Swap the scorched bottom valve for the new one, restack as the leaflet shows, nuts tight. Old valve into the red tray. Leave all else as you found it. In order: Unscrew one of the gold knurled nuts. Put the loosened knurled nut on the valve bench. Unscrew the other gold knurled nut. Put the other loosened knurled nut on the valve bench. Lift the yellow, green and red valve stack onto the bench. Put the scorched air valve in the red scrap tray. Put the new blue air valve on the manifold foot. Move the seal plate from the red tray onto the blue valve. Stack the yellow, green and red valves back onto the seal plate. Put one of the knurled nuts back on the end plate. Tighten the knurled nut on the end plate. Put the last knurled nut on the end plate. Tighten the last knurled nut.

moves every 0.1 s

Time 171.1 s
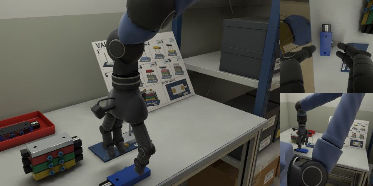C521 R492590381500600500437500578066t500455676i515544678m485544678e582453427

R500507499
R501515499
R501520499e489508506
R501521499e489507505
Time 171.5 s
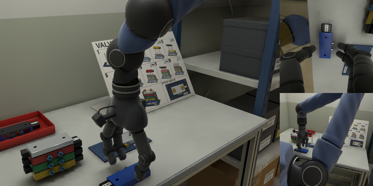C521 R493595381501600500437501578066t500455676i515544678m485544678e578456429

R500516498501500501500e490507505
R500510498e494506505
R500504499
hold
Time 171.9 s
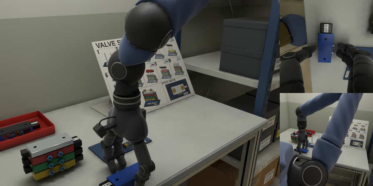C521 R492600381500600501437499578066t500455676i515544678m485544678e575457429

hold
R501500499t500505500i500495500m500495500
R501499499
Ri500495500
Rt500505500i500495500m500495500
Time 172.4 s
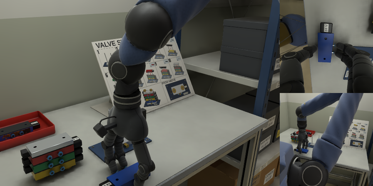C521 R493600381500600500437500578058t500459676i515540678m485540678e576457429

R500499498t500505500i500495500m500495500
Ri500495500m500495500
Rt500505500i500495500m500495500
Rt500502500i500498500m500499500
R500497499t500508498i500495499m500495499
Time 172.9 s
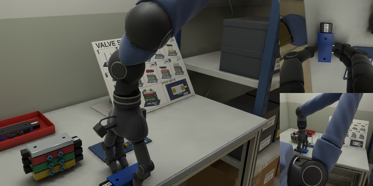C521 R493600381500600500437500578050t500463677i515536678m485536678e576457429

R500491499500502500500t500513497i500490498m500491498
R500483499500506500500t500515496i500489497m500489497
R500475499500517500500t500515496i500487497m500488497
R500470500500529500500e517493497
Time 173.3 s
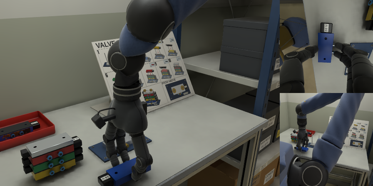C521 R493594381500600500447500585048t500465676i515535678m485535678e580456429

R499469502500538500500e517493497
R499471502500541500500e515496499
R499472504500543500500e514498501
R499472506500543500500e514498501
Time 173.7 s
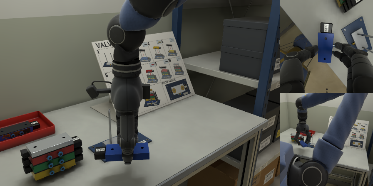C521 R492582383500600500504500600048t500465676i515535678m485535678e587453428

R499473507500543500500e513499501
R498474508500543500500e511500501
R497475511500543500500e510500502
R498476514500543499500e509500503
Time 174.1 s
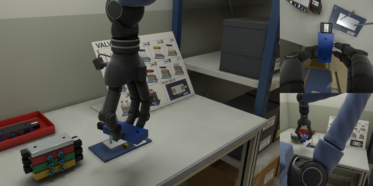C521 R492571387499600500564500577048t500465676i515535678m485535678e592453428

R497478517500543499500e508502504
R496481519500543500500e507503504
R497484520500543500500e505504505
R496487522501543500500e503505507
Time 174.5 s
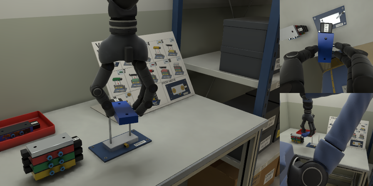C521 R490563396500600499597500523048t500465676i515535678m485535678e596454430

R496490524501543500500e501506508
R496493525500543500500e500507509
R496496525500543500500e499509510
R495499525501542500500e497510511
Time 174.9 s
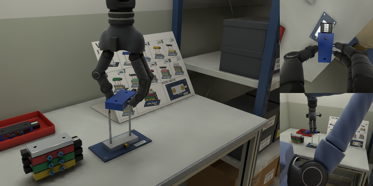C521 R489560407500600499592500460048t500465676i515535678m485535678e597457434

R495503526501538500500e497511512
R496505524501531500500e497511512
R497506517501519500500e497509509
R498507509501509500500e497507506
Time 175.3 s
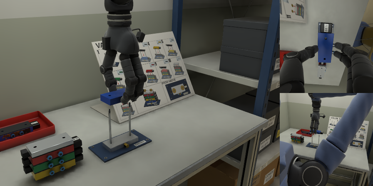C521 R487563417500600500565500424048t500465676i515535678m485535678e595461438

R499508503e498505505
R500506500
R501503498
hold
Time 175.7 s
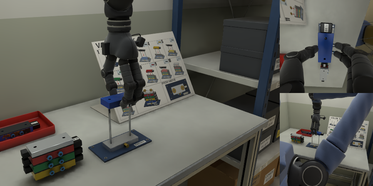C521 R487566418500600500563500422048t500465676i515535678m485535678e595462440

R500499498500500500500
R500498499
hold
hold
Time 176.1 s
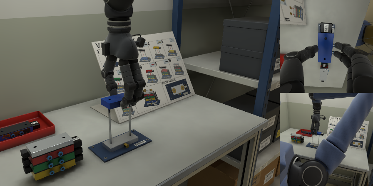C521 R487566419500600500563500422048t500465676i515535678m485535678e595462440

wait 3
R499499498501500499500
hold
R499500497501500499500
R500500498501500499500
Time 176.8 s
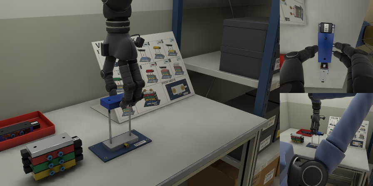C521 R486566418501600501563500422048t500465676i515535678m485535678e593462439

R500499498502500498500
R499499498
R499500497501500499500
R499501498501500499500
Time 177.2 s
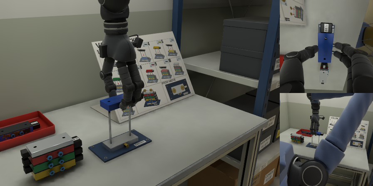C521 R486567418503600503563500422048t500465676i515535678m485535678e591461437

R500503498
R500504498
hold
R500500499
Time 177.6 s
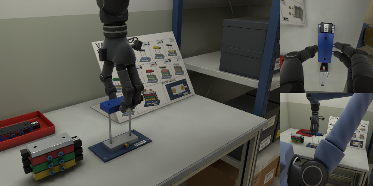C521 R486569418504600503563500422048t500465676i515535678m485535678e590461438

hold
hold
R500509498
R500521498
R500528499e493513512
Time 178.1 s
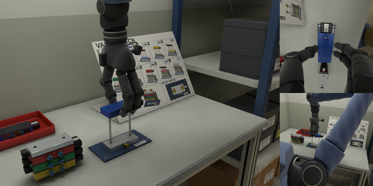C521 R486573418504600503563500422048t500465676i515535678m485535678e588463440

R500529499e493513512
R501531498e492515513
R501531499e492516513
R500527499e493515512
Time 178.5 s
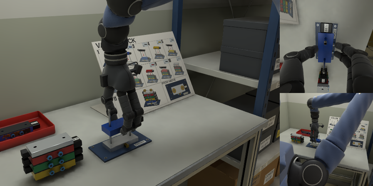C521 R486587418504600503563500422048t500465676i515535678m485535678e584469444

R500522498e494513510
R500515498e496509508
R500508499
R500503499
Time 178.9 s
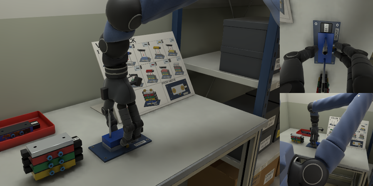C521 R486595418504600503563500422048t500465676i515535678m485535678e582472447

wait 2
Rt500511497i500491498m500492499
Rt500504499i500497499m500497499
Rt500499500i500501500m500501500
Rt500498500i500502500m500502500
Rt500497500i500503500m500503500
Rt500496500i500504500m500504500
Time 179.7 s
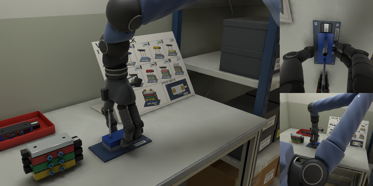C521 R486595418504600503563500422053t500462676i515537678m485537678e582472447

Rt500494500i500506500m500506500
Rm500504500
Ri500503500
hold
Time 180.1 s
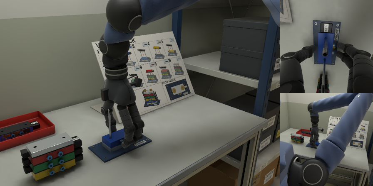C521 R486595418504600503563500422063t500456676i515542678m485542677e582472447

hold
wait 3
R501487499498500502500
R500473499497500504500
R499460499e521490495
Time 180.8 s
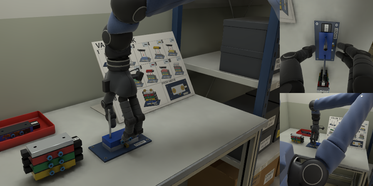C521 R486588418500600501563500422064t500456676i515542678m485542677e587472448

R496452499499500501500e512482486
R489448499e504479481
R483449501e496480479
R473456503e484483478
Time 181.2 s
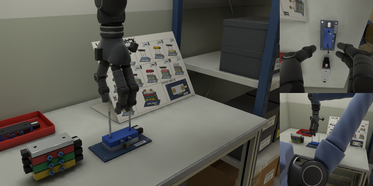C521 R480567419500600500563500422064t500456676i515542678m485542677e590463440

R464463505e472485478
R456474506
R451485507
R448496508
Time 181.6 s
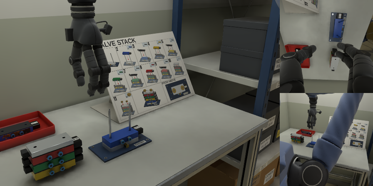C521 R461557422500600499563499422064t500456676i515542678m485542677e575459431

R448503508e450506485
R449510507e451509486
R449514507
R450517507
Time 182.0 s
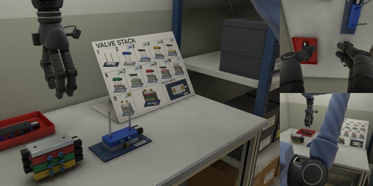C521 R439562426501600499563499422064t500456676i515542678m485542677e553462424

R451520507
R452523507
R453525506
R454526506
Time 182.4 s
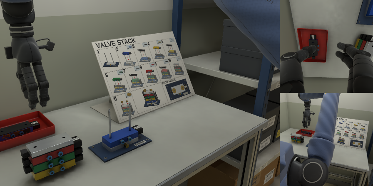C521 R418572430501600499563499422064t500456676i515542678m485542677e532471419

R455527506
R458526506
R463524505
R474518503
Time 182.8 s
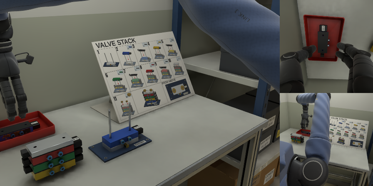C521 R401583432501600499563499422064t500456676i515542678m485542677e514483412

R484512502
R493505501
hold
hold
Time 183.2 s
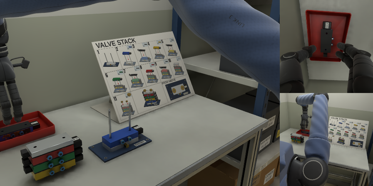C521 R399585433500600500563500422064t500456676i515542678m485542677e510487411

hold
hold
R501506498t500508500i500492500m500492500
R501513498t500512500i500488500m500489500e497507503
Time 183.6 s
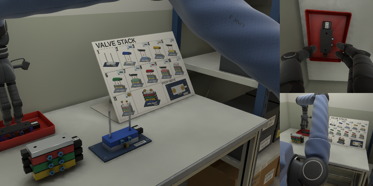C521 R399587433500600500563500422057t500460676i515539678m485539678e510487412

R501517499t500512500i500488500m500489500
R501516499i500494500
R501513499t500504499i500497499
R500509499t500502500i500497500
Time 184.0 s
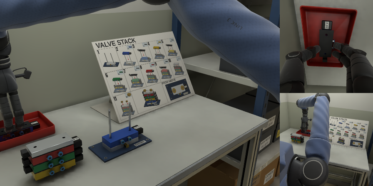C521 R399594433500600500563500422038t500470676i515530678m485530677e510490414

R500504499t500503500i500496500m500496500
Rm500496501
Ri500499500m500499500
Rt500508498i500494499m500495499
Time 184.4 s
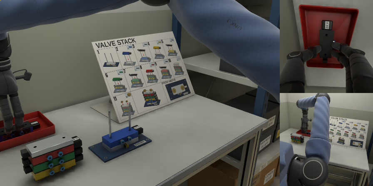C521 R399595433500600500563500422032t500472676i515527678m485527678e510490415

Rt500513496i500490497m500491497
Rt500514496i500489497m500490497
Rt500496502i500502501m500499501
Rt500499501i500499501m500500501
Rt500504499i500496499m500497499
Rt500510497i500491498m500493498
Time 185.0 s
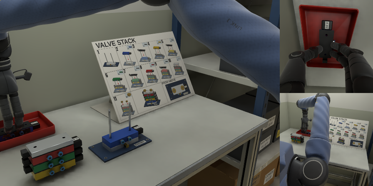C521 R399595433500600500563500422022t500478676i515522678m485522677e510490415

Rt500510497m500493498
hold
R501498498
R502491498
R506483497
R519476495
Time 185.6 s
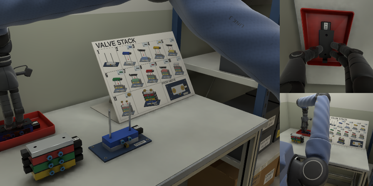C521 R401590433500600500563500422022t500478676i515522678m485522677e512488414

R533475493
R543474492
R547476490
R550478489
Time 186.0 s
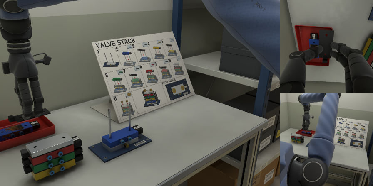C521 R419580429499600500563501422022t500478676i515522678m485522677e529477422

R551480489e543479516
R551481489e543480514
R551482489
R552482489
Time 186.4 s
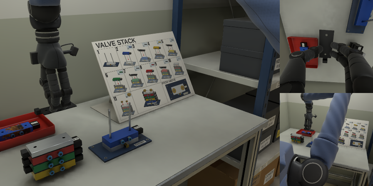C521 R441573425499600501563501422022t500478676i515522678m485522677e550468430

R552483490
R552484490e544489510
R552485489e544490508
R552486489e544492508
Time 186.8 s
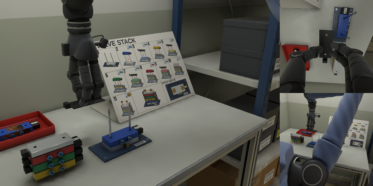C521 R463566421499600501563501422022t500478676i515522678m485522677e571463435

R551487489
R548490490
R541493491
R528499494
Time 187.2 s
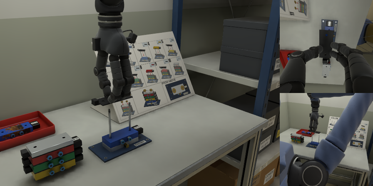C521 R482563417499600500563501422022t500478676i515522678m485522677e590462438

R515503496
R505507497
R501507498
R500504499
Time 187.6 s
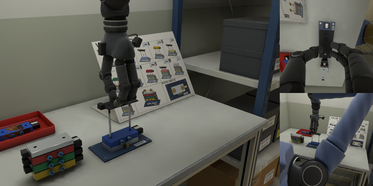C521 R484566417500600500563500422022t500478676i515522678m485522677e592463440

hold
R501499498
Re500498498
hold
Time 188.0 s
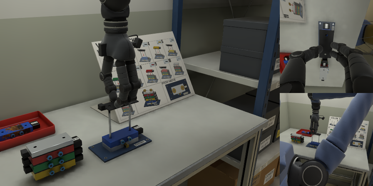C521 R485566417500600500563500422022t500478676i515522678m485522677e592463440

hold
hold
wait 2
R499501499501500500500
R499503499
